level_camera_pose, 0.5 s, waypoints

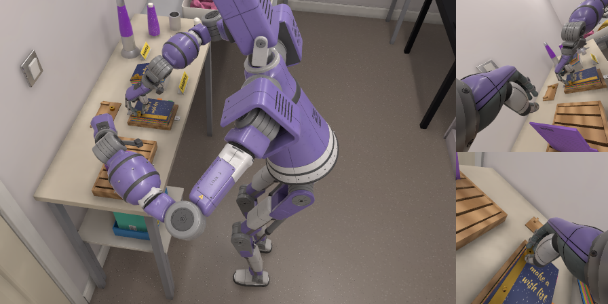R -328 1102 1125, 0 100 0, -100 0 -6, 12, tips 16 33 124, 24 60 125, 6 60 126, -10 42 57. L -365 956 875, -18 89 42, 36 46 -81, 13, tips 15 -33 124, 24 -61 125, 7 -61 125, -10 -40 66. Base. Camera 2012, 1 77 64, 100 -2 0
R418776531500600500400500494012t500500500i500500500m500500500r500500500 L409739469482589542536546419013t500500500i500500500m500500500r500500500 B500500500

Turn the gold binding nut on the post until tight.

R418776532500600500441500581000t500504499i500497500m500497499r499501499 L409739469482589542535546418013m500501500 B499500500
